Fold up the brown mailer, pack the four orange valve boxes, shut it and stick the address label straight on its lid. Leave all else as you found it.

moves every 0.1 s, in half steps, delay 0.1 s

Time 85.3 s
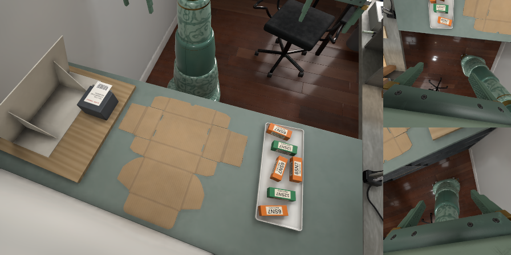C564 R438634450500600501411500545110e436579522 L587604378499600501411499545110e607532445

hold
R500502500 L500502500
R500510500e500512500 L500510500e502502497
R499522502e500524500 L500522500e503506495
R499534502e502536501 L499532502e505518496
R500542500e500540500 L500540500e502528497
R500550500e497542500 L502550501e501536496
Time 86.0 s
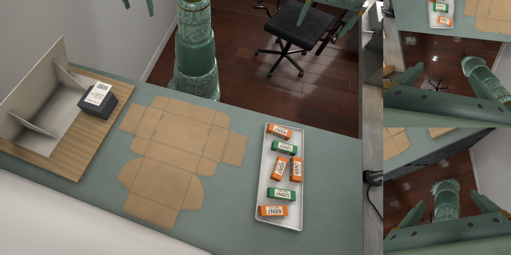C564 R438637450500600501411500545110e435584522 L587608378499600501411499545110e607534445

R500550500e497542500 L500550500e500538497
R500546500e497542500 L499546502e500538497
R500544500e499542502 L499542502e501536498
R499538502e500542500 L500538500e501534498
R500538503e502542501 L500540500e501536498
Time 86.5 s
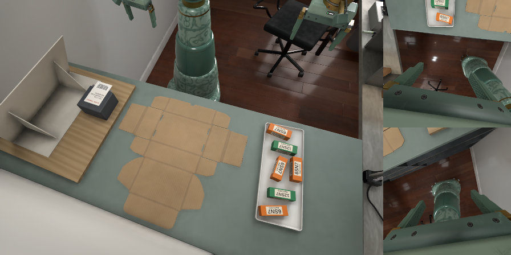C564 R438651450500600501411500545110e435595522 L587622378499600501411499545110e607544444

R502542501e500542500 L502542501e501536498
R500540500e500542500 L502540501e501534498
R500540500e500542500 L500540500e501536498
R500542500e500542500 L499540502e501538498
R500544500e500542500 L499542502e501538498
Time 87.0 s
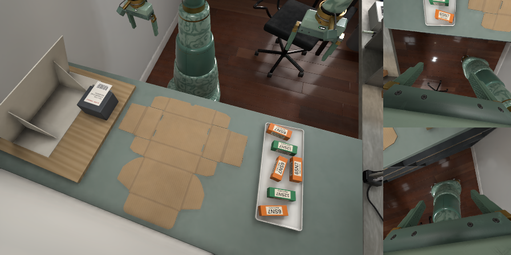C564 R438662450500600501411500545110e435606522 L587633378499600501411499545110e608553443

R499542502e500542500 L500542500e500536497
R499540502e500542500 L500540500e500536497
R500538500e500542500 L500536500e501534498
R500538500e500542500 L500538500e501534498
R500540500e500542500 L500540500e501536498
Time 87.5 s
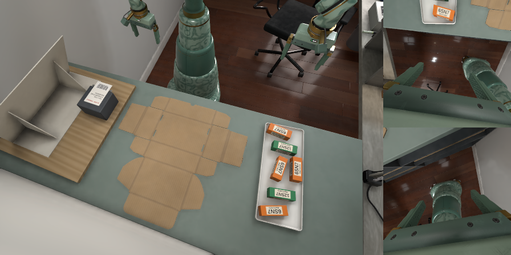C564 R438673450500600501411500545110e435617522 L587644378499600501411499545110e608563443

R499540502e500542500 L499540502e501534498
R500536500e502542501 L499536502e502530497
R502528501e504542501 L500528500e505522496
R502514501e504528501 L500514500
R499504502
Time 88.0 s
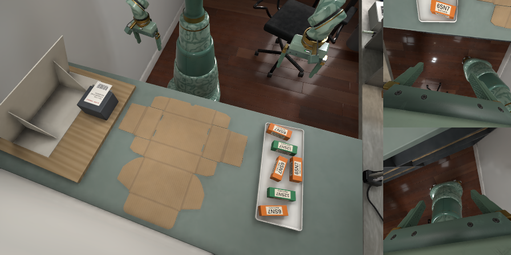C564 R438683450500600501411500545110e435629522 L587654378499600501411499545110e608571442

hold
hold
hold
hold
B502501500
R500500500 B505504502
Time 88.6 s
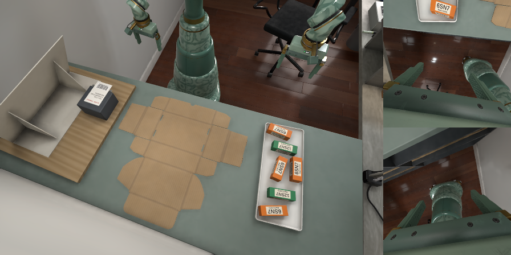C564 R438684450500600501411500545110e435630522 L587654378499600501411499545110e609572442

B509507503
B513510504
B517512505
B521515507
B524518508
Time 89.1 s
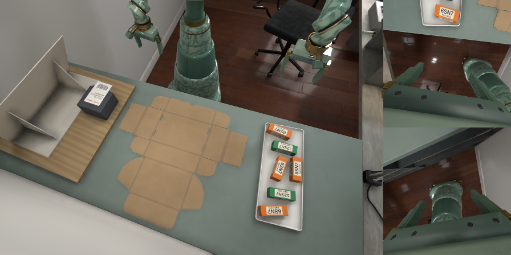C564 R440684443500600501410500544110e437630515 L590654373499600501410499544110e611572436

B527520508
B530522509
B532524510
B533525511
B534525511
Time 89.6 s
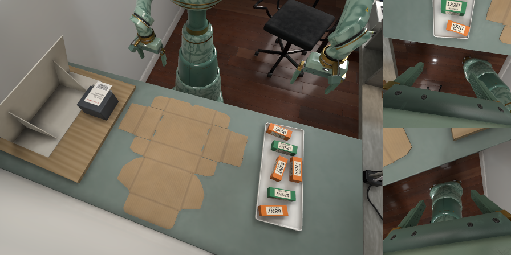C564 R445684423500600501409500541110e440630495 L598654358499600501409499541110e616572422

B534525511
B534526511
B534525510
B533524510
B531523510
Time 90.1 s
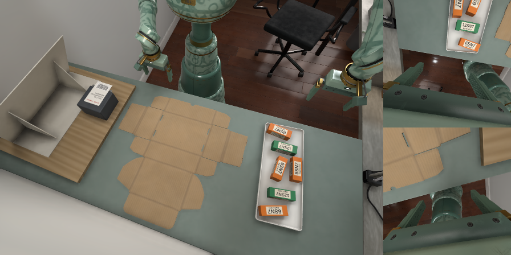C564 R453684399500600501407500537110e445630471 L608654340499600501407499538110e624572405

B529522509
B527520508
B524518508
B520515507
B517512505
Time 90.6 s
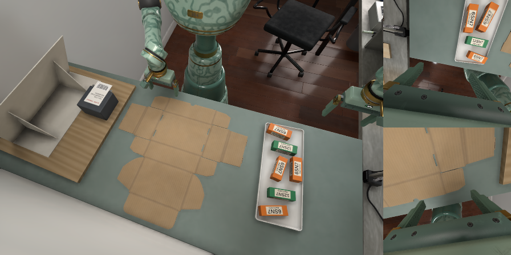C564 R460684379500600501406500534110e450630451 L617655325499600501406499535110e631572391

B513509504
B509507503
hold
hold
hold
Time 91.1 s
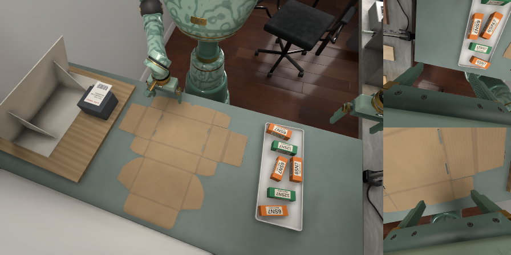C564 R464684371500600501406500533110e452630442 L621655319499600501406499533110e634572385

hold
hold
hold
hold
hold
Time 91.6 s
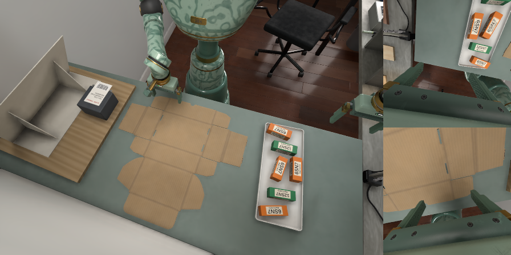C564 R463684372500600501406500533110e452630443 L621655320499600501406499533110e634572386

hold
hold
hold
L498500499
L490506497499498502500
L474516491499494504500
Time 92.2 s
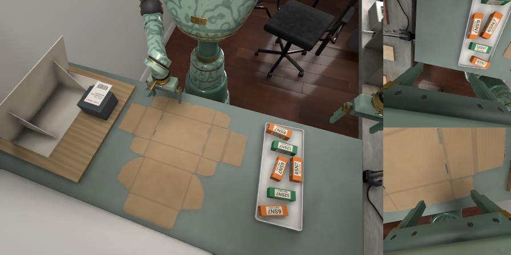C564 R463684372500600501406500533110e452630443 L621655320499600501406499533110e634572385

L456526483499490509500
L434534473499488512500e469550478
L409536462501488513500e455558466
L378532450500488514500e439564454
L351524441498490516500e423564446
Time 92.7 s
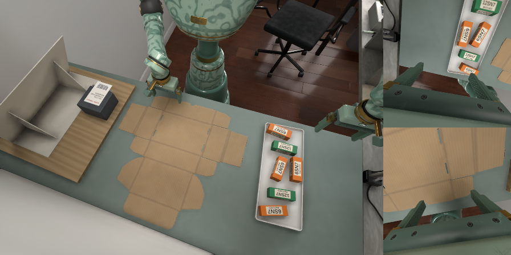C564 R463684372500600501406500533110e452630443 L607662314491600500404491525110e627583381

L326508431497492515500e405552433
L305486426495496511500e390538424
L290460422493502507500e377518420
L286434425489504505500e369498419
L289412431484506501500e367476425
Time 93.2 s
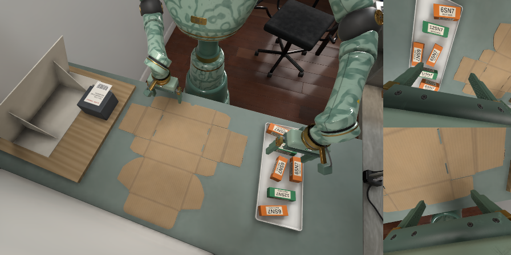C564 R463684372500600501406500533110e452630443 L560661296480598497404481521110e600595362

L305396443481508499500e373458437
L322384454480508498500e378446448
L348384468479506495500e393442461
L373392479479504495500e409444472
L402408487482504494500e430448485
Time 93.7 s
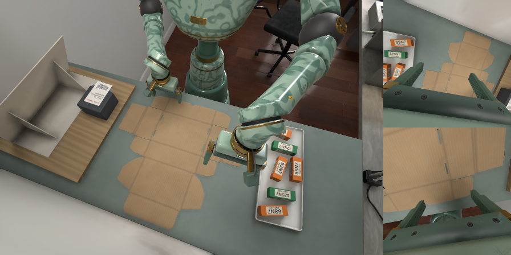C564 R463684372500600501406500533110e452630443 L510634281481597483405487530110e567584346

L430430495485502497500
L460458498491502499500
L483482500
hold
hold
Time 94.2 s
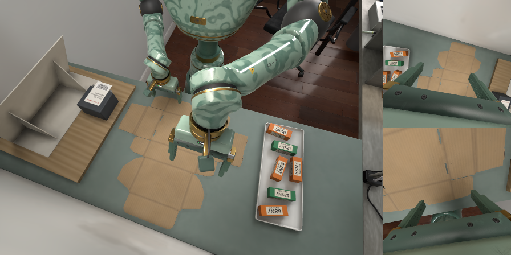C564 R463684372500600501406500533110e452630443 L493619280484595473406493533110e554575344

hold
hold
L502498501
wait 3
R494468467493500503460
R488436430487500505500
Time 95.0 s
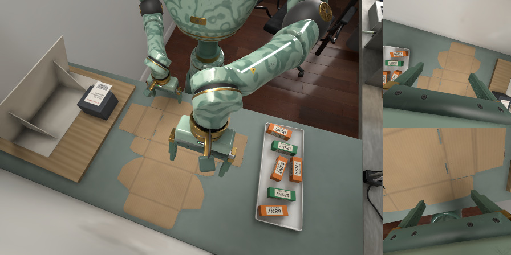C564 R463684372500600501406500533110e452630443 L493618280484595473406493533110e555575344

R486422412484500506500
R486422412487500505500
R487422415488500504500
R487420418487500505500
R487422418487500505500e491466433
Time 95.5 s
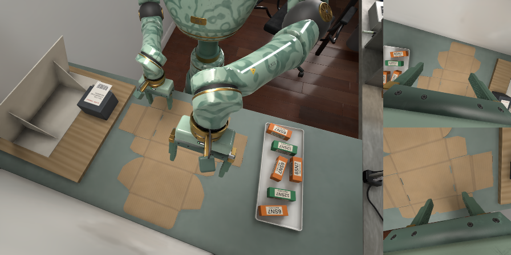C564 R460667353496599490406500533070e454625427 L493618279484595473406493533110e555575344

R486422416487500505500
R487422415485500504500
R487420415484500506500
R486420416484500506500
R487422418485500504500
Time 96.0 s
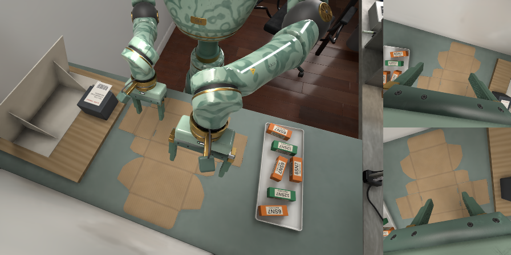C564 R457647330492597478406500533070e452614409 L493618279484595473406493533110e555575344

R487420415487500505500
R486420416487500505500
R486420416485500504500
R488426423484500506500
R493452451488500504500
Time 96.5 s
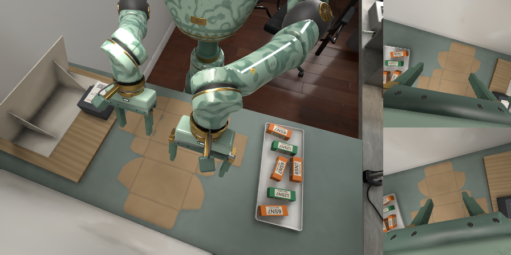C564 R453624305487593465406500533070e449595392 L493618279484595473406493533110e555575344

hold
hold
R499500502 L500498503
hold
hold
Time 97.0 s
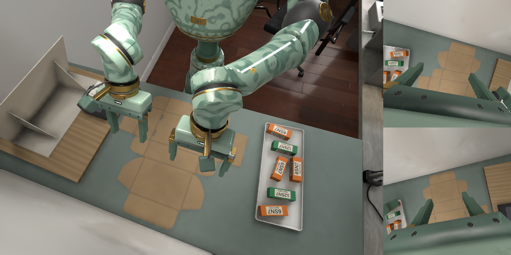C564 R452618299486591460406500533070e448589389 L493618280484595473406493533110e555575344

R502506501 L500504500
R502514501e503514500 L499514502e499520502
R499524502e507528500 L500524503e499534502
R499534502e510540500 L502534501e500544500
R500540500e513544499 L500540500e498546499
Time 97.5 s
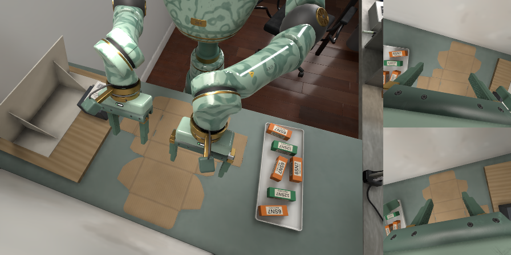C564 R452621299486591460406500533070e449592389 L493622280484595474406493533110e555579344

R502548501e512550501 L499550502e497552500
R502546501e510548500 L499546502e498552499
R499544502e508548499 L500544500e498550499
R500542500e508546499 L500542500e500548497
R500542500e508546499 L499542502e502548497
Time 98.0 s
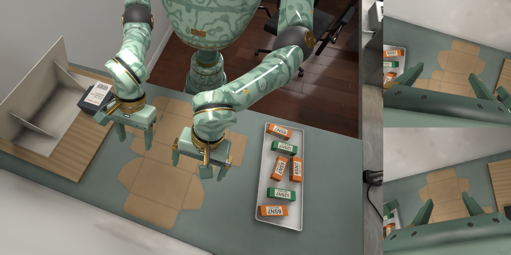C564 R452632299486591460406500533070e452604389 L493632280483595473406493533110e554592344

R502538501e507546497 L500538500e502546497
R499540502e507546497 L502538501e502546497
R499540502e507544497 L502538501e502546497
R502538501e507544497 L499540502e501546496
R502538501e508544496 L500538500e501546496
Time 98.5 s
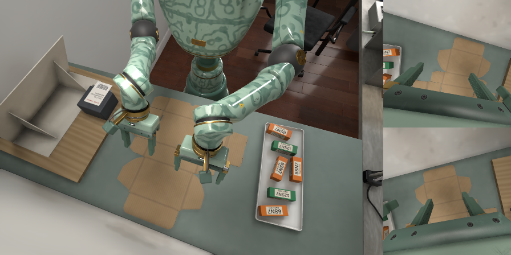C564 R452644298486591460406500533070e453617389 L493645280483595473406493533110e555604343

R499538502e508544496 L500538500e502546494
R500538500e508544496 L502536501e502544494
R500536500e508544496 L500536503e502544494
R500540503e510546497 L499540502e502546494
R500538503e510546497 L499540502e502546494
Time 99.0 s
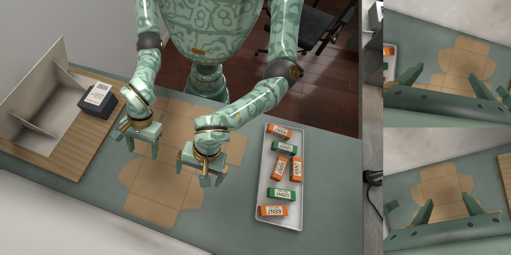C564 R452655298486591460406500533070e455629388 L493655280484595473406493533110e555617342

R500540500e510546497 L500540500e502546494
R500538500502500501500e509544494 L500538500e503546492
R502540501e511548495 L500540500e503548492
R500540500500500500500e512550496 L500540503e503550492
R499542502e507552497 L500542503e503550492
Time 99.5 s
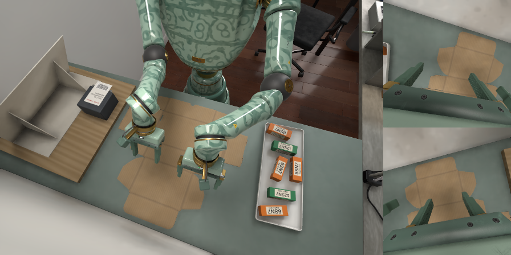C564 R452665298486591461406500533070e458641387 L493666279484595473406493533110e556629340

R500542503e502552497 L500540503e503550492
R500540503e500552497 L500538500e503548492
R500534500e501548496 L500536500e504546491
R499530502e502546494 L500530503e504544488
R502520501e503538492 L499520502e504534488
